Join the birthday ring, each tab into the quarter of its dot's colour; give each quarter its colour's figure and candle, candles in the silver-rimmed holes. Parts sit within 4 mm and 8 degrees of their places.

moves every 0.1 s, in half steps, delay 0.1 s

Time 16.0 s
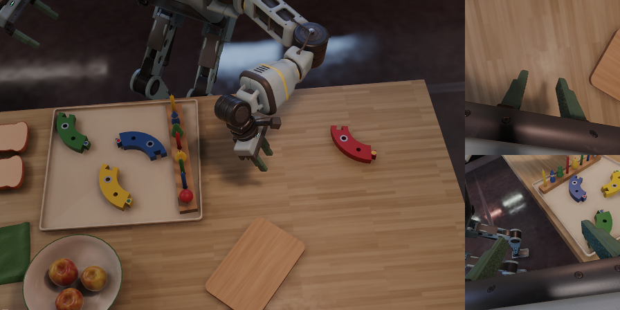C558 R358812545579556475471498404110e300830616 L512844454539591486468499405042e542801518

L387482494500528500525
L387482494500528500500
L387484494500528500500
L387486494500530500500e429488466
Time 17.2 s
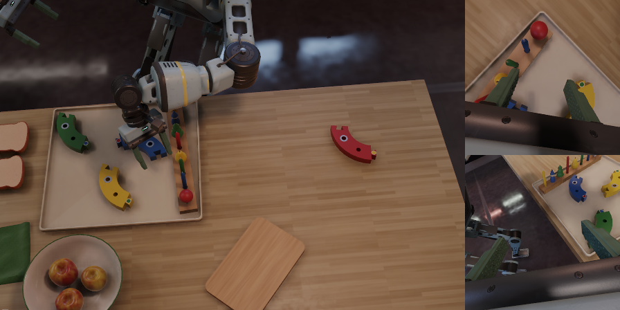C558 R358812545579556475471498404110e300830616 L439836451524591465418500443067e495797499

L388518496500528500500
L391530497500528500500
L400544496498524501500
L424562499498518501500
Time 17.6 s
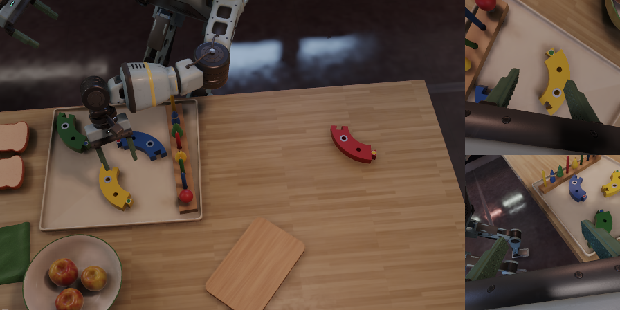C558 R358812545579556475471498404110e300830616 L414840450516591461408500462067e476798500

L451572498500514500500
L478562498
L493542499499502503500
L502520499
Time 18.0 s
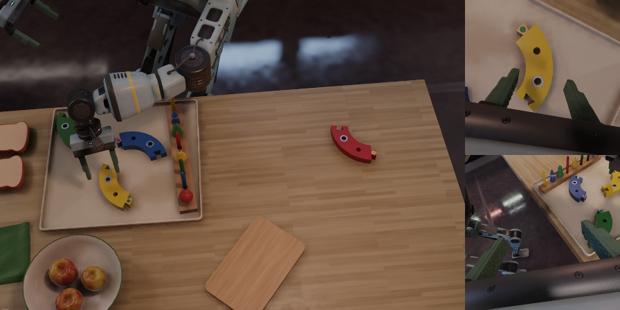C558 R358812545579556475471498404110e300830616 L402854449512591460404500472067e465805503

hold
hold
hold
L503508498e499498498
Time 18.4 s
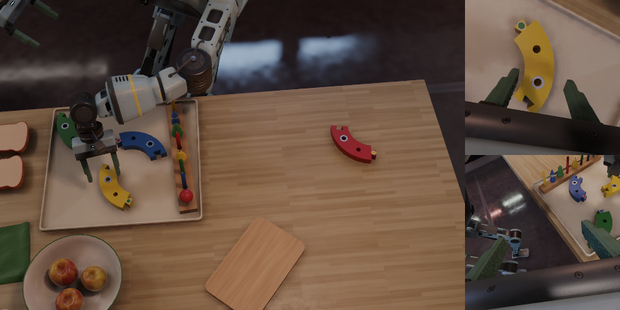C558 R358812545579555475471498404110e300830616 L402856449511591459404499472067e466806503

L506518499500498500500e502504499
L506532499e504512500
L504544500
L502538499
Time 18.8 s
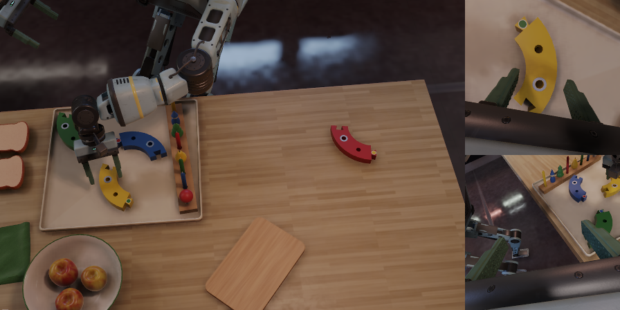C558 R358812545579555475471498404110e300830616 L403860449511591459404499471067e467807503

L500526500
hold
L500504500
hold
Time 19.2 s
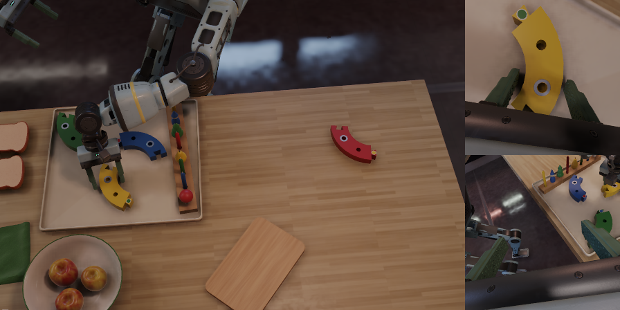C558 R358812545579556475471498404110e300830616 L403866449512591459404499471067e467810503

L500500500500500500475
hold
hold
hold
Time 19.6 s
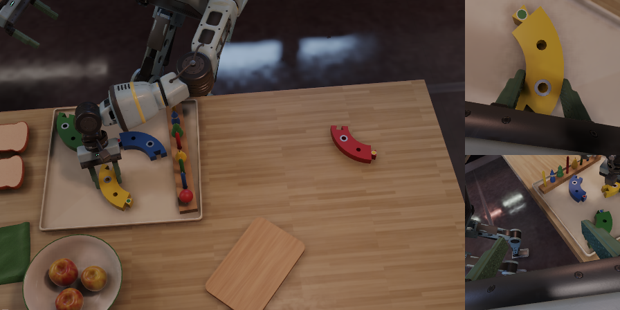C558 R358812545579555475471498404110e300830616 L403866449512591459404499471051e467810503

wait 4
L500486500
L502468499
L511440499500496500500
L523422501502494499500
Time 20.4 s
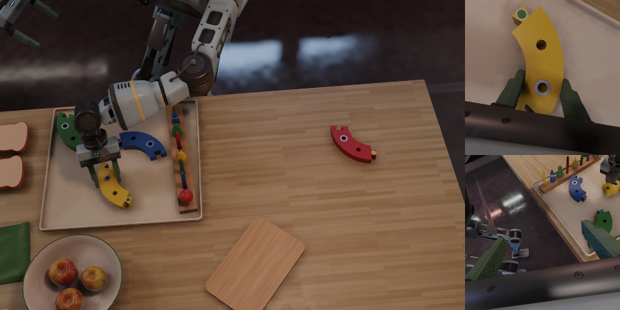C558 R358812544579555475471498404110e300830616 L404863449511591459404499471051e467809503

L545414503500488500500
L569422505500482500500
L588434506500476500500
L598448507502474499500
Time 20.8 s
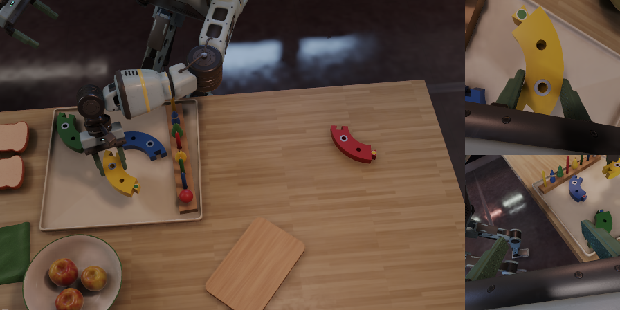C558 R358812545579555475471498404110e300830616 L413846449515591460407499463051e475801500

L605462508502472499500
L610470508499470498500
L611478507499470498500e583480505
L611482507502470499500e584472511
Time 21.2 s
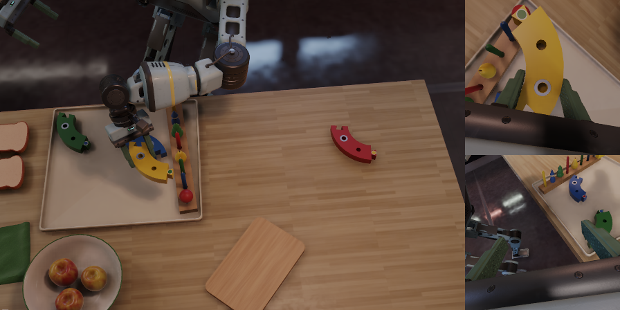C558 R358812545579555475471498404110e300830616 L435837451522591464417499445051e493797499

L612488509502470499500e581472514
L612492509500470500500e585476521
L613498510500470500500e582490523
L611494510500470500500e576498526
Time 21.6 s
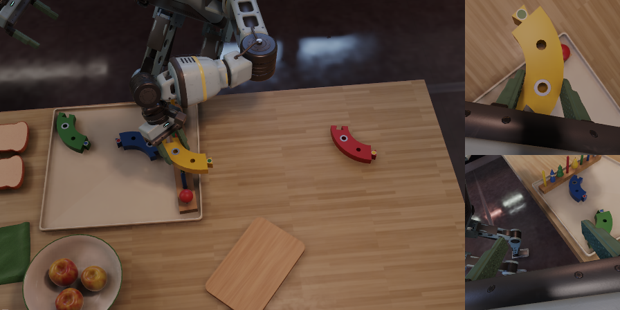C558 R358812545579555475471498404110e300830616 L459834453530591470431499428051e511792502

L612502509502470499500e573506528
L611500507502470499500
L611504510502470499500
L611504510499470498500
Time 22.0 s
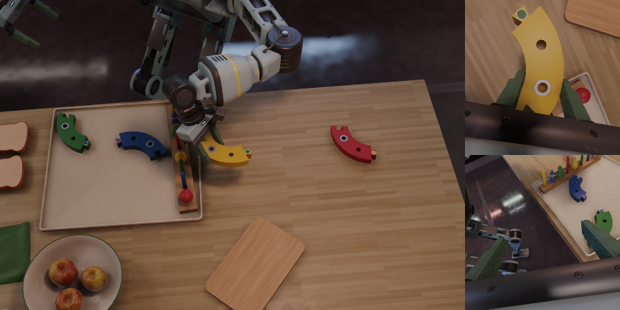C558 R358812545579555475471498404110e300830616 L483834455535591478449499414051e527792509

L611506510499470498500
L611508510500470500500
L611508510500470500500
L611508510500470500500
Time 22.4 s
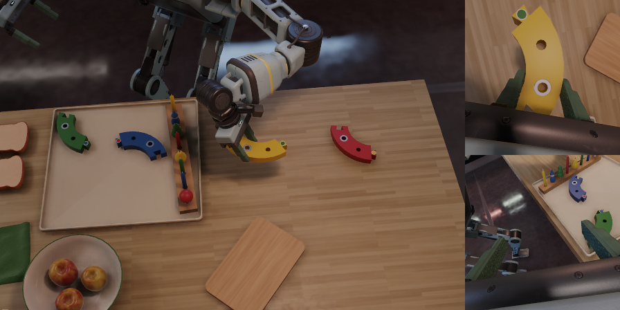C558 R358812545579555475471498404110e300830616 L507835457539591487469499405051e541795517

L609508511499472498500
L608508509501472497500
L608508509502470499500
L608510509500470500500
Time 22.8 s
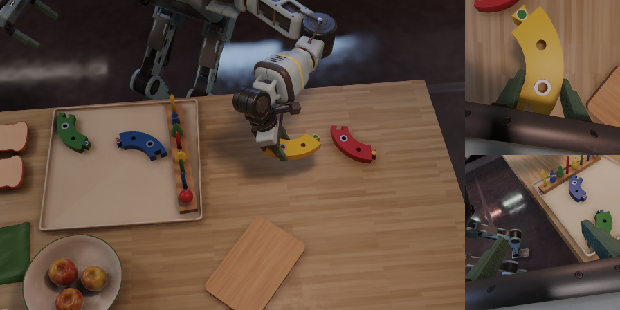C558 R358812545579555475471498404110e300830616 L531837459541591496491499400051e550797525

L609512511499470498500
L609512511499470498500
L608514509500472500500
L605516508500472500500
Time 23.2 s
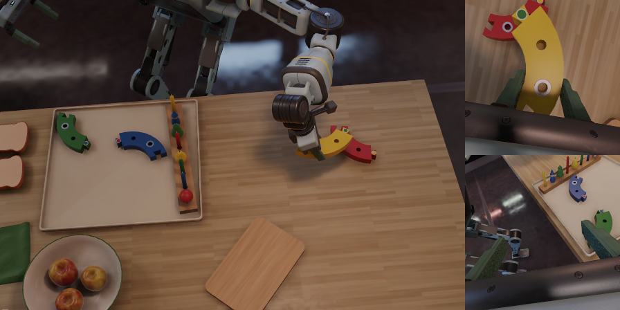C558 R358812545579555475471498404110e300830616 L555840461541591505514500401051e555799531

L606518510499472498500
L605522508499472498500
L603526509500472500500e491496489
L596530508500472500500
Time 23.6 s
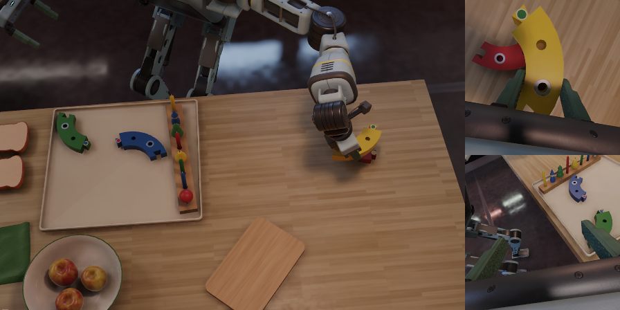C558 R358812545579555475471498404110e300830616 L578844464539591514535500406051e556799532

L581538506499478498500
L559546504499484498500
L530542501
L509532500
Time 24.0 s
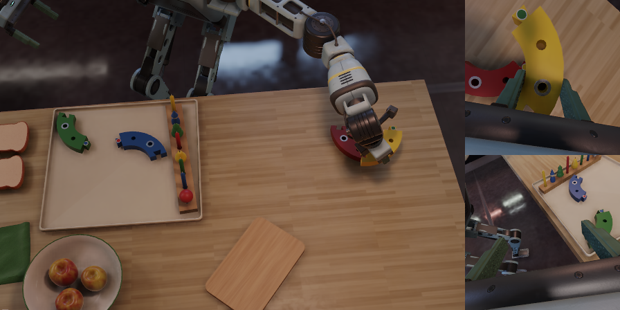C558 R358812545579555475471498404110e300829617 L596853465535591520550500414051e551800527

L499516498
L499504498
L499500498
hold
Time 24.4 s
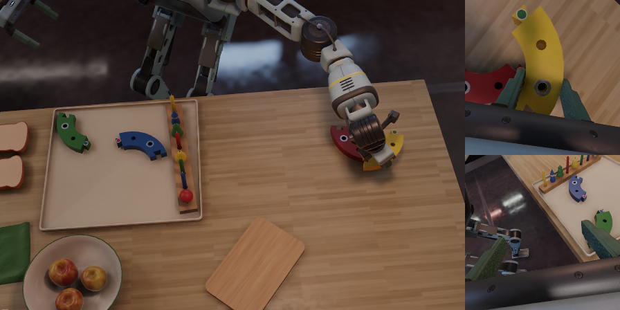C558 R358812545579556475471498404110e300829617 L597857465536591520551499414051e551802526

L501500502
L504498507503498498500
L511496517506498499500
L522494531512500500500
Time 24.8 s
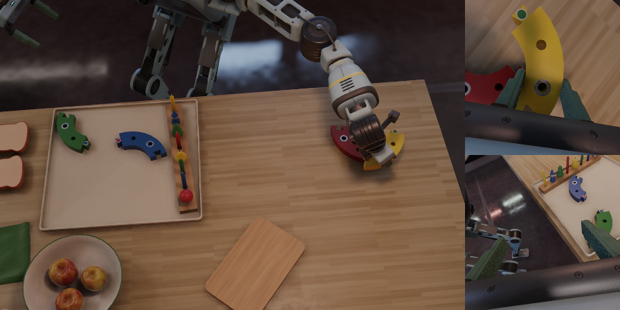C558 R358812545579556475471498404110e300829617 L598857466536591522551500414051e550802526

L532492546515500498500
L532500546515500498500
L526508538513500499500
L515516524
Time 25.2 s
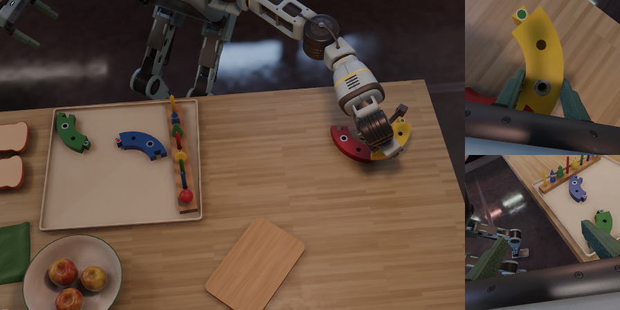C558 R358812545579555475471498404110e300829616 L604857475536588531551509415051e552802527

L506518510
L501512502502500499500
hold
hold
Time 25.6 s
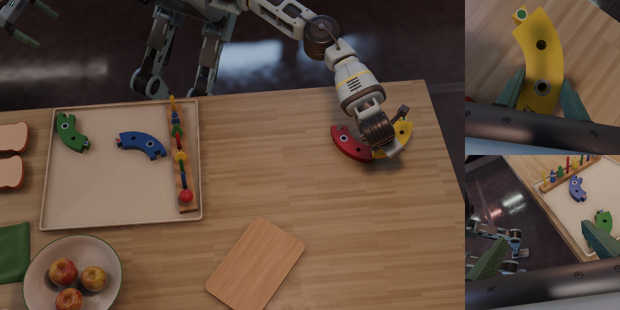C558 R358812545579556475471498404110e300829617 L605860477537587533551511415051e552803528

L501498502
hold
L500500500
L499504498
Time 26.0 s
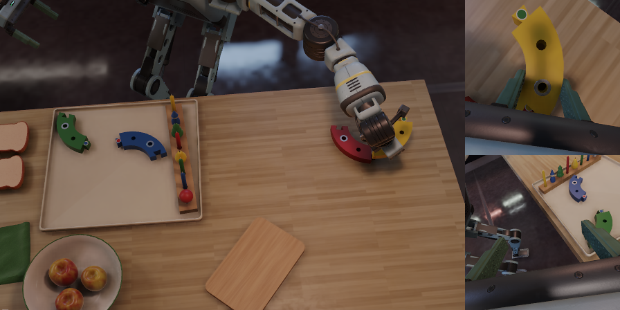C558 R358812545579556475471498404110e300829617 L605859477537587533551511415051e552803528

L502508499
L502508499
L500508500
L499504503
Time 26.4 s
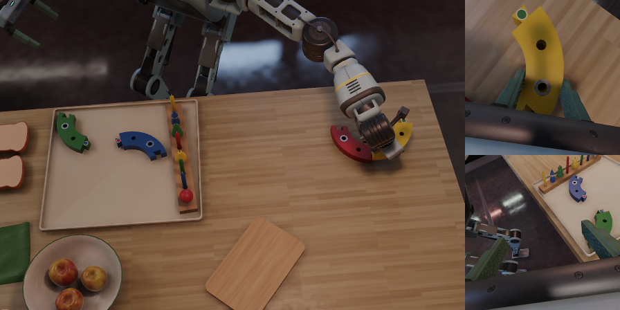C558 R358812545579556475471498404110e300829617 L606861477537587533551511415051e552804527

L500502504498500501500
L500504504494500501500
L501508502491500500500
L500510500489500501500
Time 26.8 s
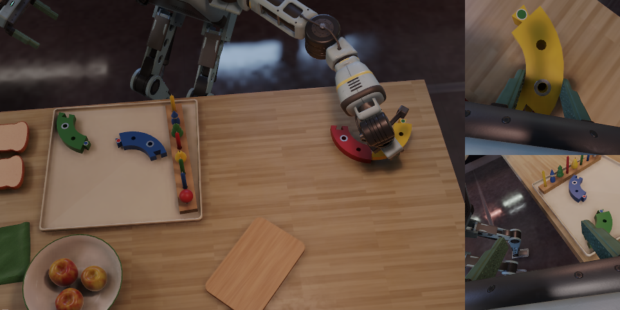C558 R358812545579555475471498404110e300829617 L606862477536588531551508415051e554804529

L500512500488500502500
L498512501487500501500
L498512501487500501500
L498512501
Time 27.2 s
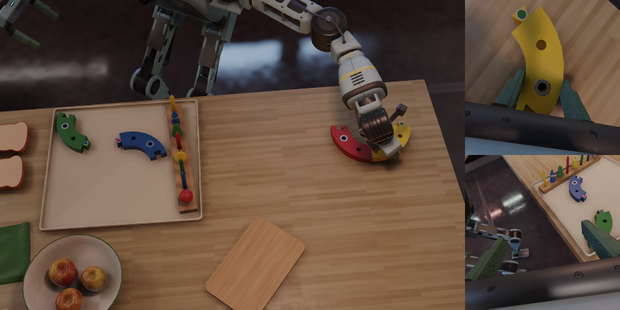C558 R358812545579555475471498404110e300829617 L605865477536591522551501414051e558803535

L500510500
L499510498
L500510500
hold
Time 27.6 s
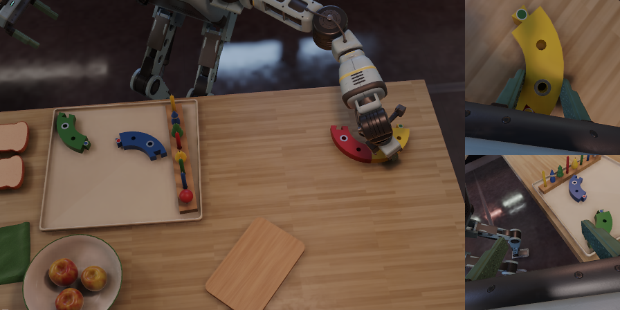C558 R358812544579555475471498404110e300829617 L605867477536591520551499414051e559802537

L500502500
hold
hold
L500500500
L500500500500500500514
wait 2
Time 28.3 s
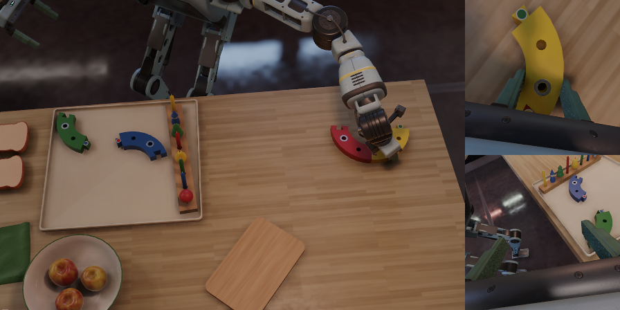C558 R358812545579555475471498404110e300829617 L605867477536591520551499414053e559803537

hold
L500498500
L500486500
L497472499500502500500
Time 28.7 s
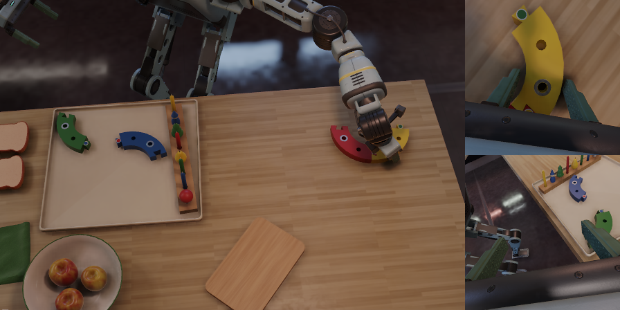C558 R358812545579556475471498404110e300829617 L605867477536591521551499414065e559803537

L484456500500510500500
L466446501500520500500
L443448500500532500500e528494551
Re500506496 L422456500500544500500e526500552
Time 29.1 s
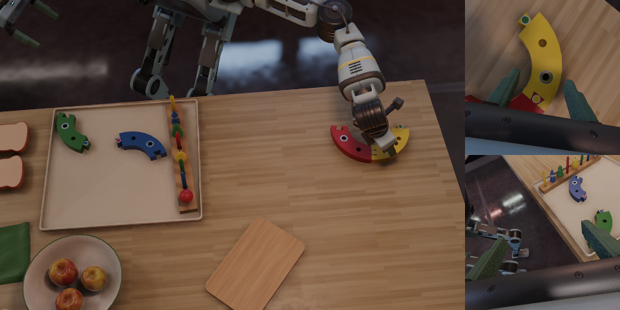C558 R358812545579556475471498404110e300829616 L600857477538591516542499409065e562800542

L409462500501552502500e523502549
L404468500501554502500
L402478500503556501500
L401480498500556500500
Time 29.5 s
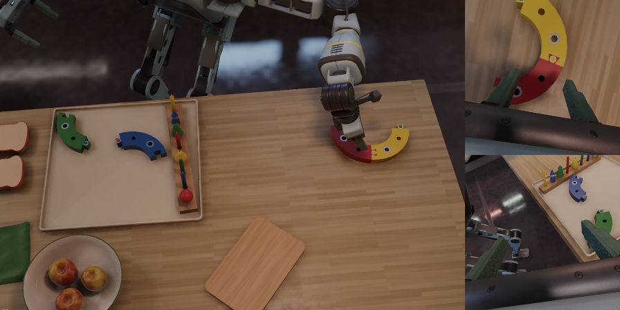C558 R358812545579555475471498404110e300830616 L581850478542591501505499400065e567800552

L399484499501556502500
L399486499501556502500
L399488499501556502500
L399488499500554500500
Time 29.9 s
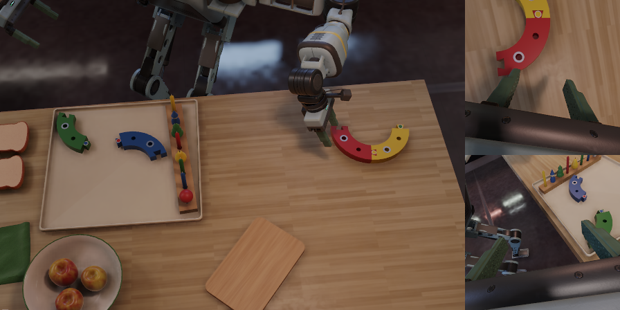C558 R358812545579555475471498404110e300830616 L559846477539591484463499407065e569799556

L397490500500554500500e497506490
L397490500501554502500
L397490500501556502500
L397490500501556502500
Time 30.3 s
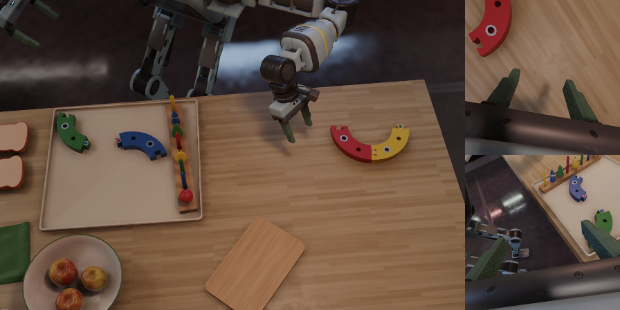C558 R358812545579556475471498404110e300830615 L537843477529591469429499429065e568800554

L398494502500554500500
L396494503500554500500
L395494504501556502500
L396494503501556502500
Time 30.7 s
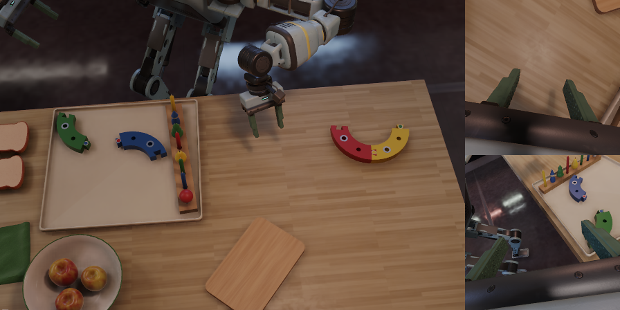C558 R358812545579555475471498404110e300830615 L514842478515591460407499464065e566800548

L396494503500554500500
L397494504500554500503e474496453
L397496504501554502500e474494453
L395496505501556502500e467494449
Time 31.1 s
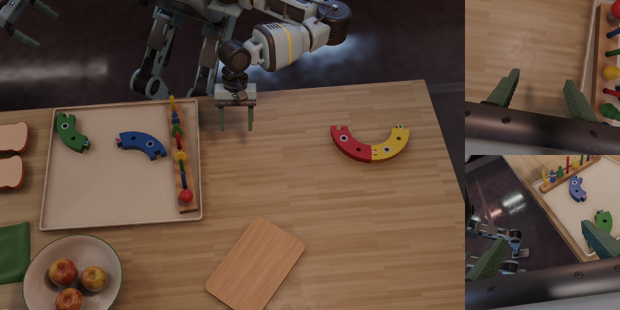C558 R358811545579555475471498404110e300830616 L492840478498591458400500504068e561800539

L394496506500556500500e461496446
L396496507500556500500e459496447
L397496509500556500500e452496447
L396496507500554500500e450496447
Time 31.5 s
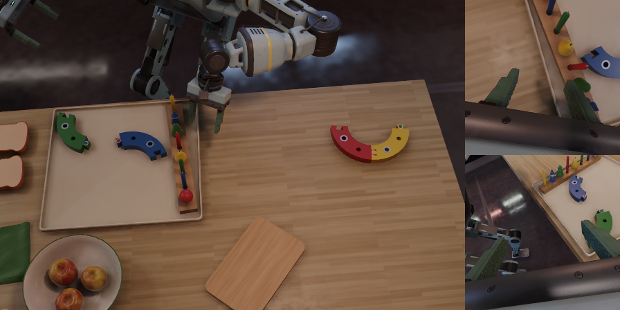C558 R358812545579556475471498404110e300830616 L469839480481591462411500545068e552798528

L397496509501554502500
L397498509501554502500
L397500509501556502500
L398500511498556501500
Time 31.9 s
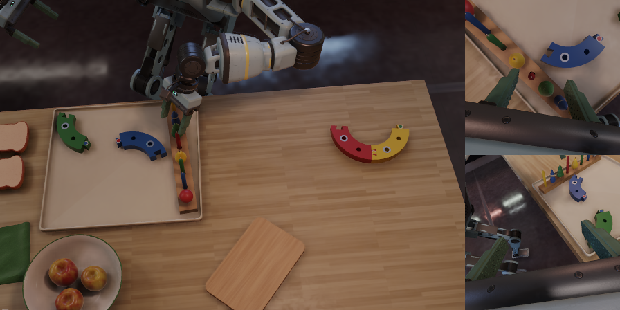C558 R358812545579556475471498404110e300830616 L446839482467591473436500577068e540798516

L398500511498554501500e426496457
L398500511500554500500
L401500511500554500500
L401504511501556502500
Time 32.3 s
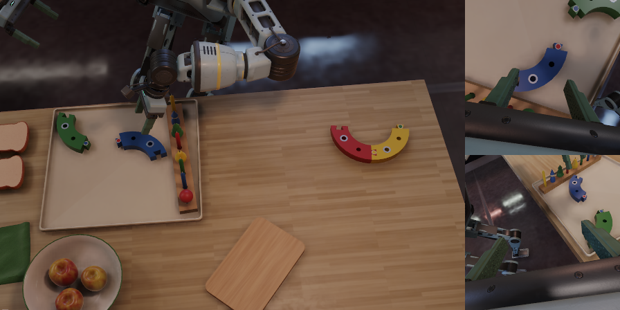C558 R358812545579556475471498404110e300829616 L425839484460591488472500596068e524798506

L401504511501556502500
L401506511500556500500
L403506510498554501500
L403508510498554501500
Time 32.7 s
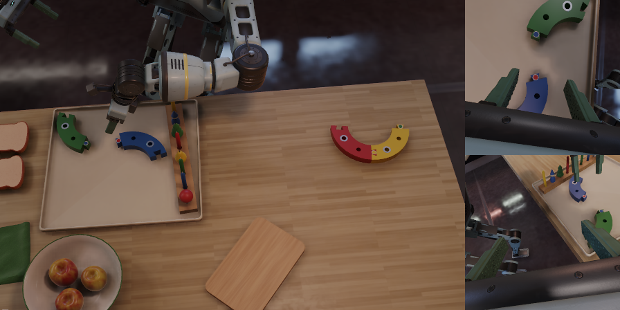C558 R358812545579556475471498404110e300829616 L403840486458591506514500599068e503800500

L406514511498556501500
L406518511500556500500
L407524510500552500500
L411530508498550501500
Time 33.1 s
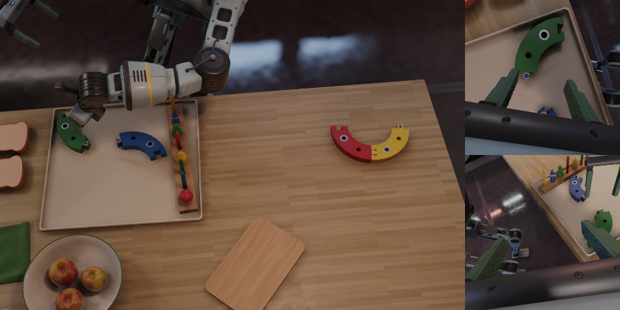C558 R358812545579556475471498404110e300829616 L382843489464591523552500585068e478803500

L430542507498542501500
L452548504498528501500
L475546500498514501500
L492536498
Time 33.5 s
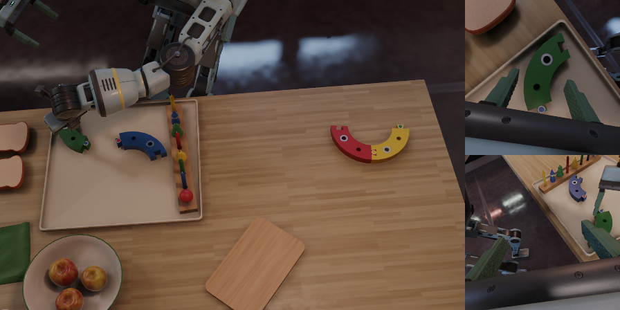C558 R358812545579556475471498404110e300829616 L369852490471591531573500568068e454806507

L501522497
L502510499500500500500
hold
hold
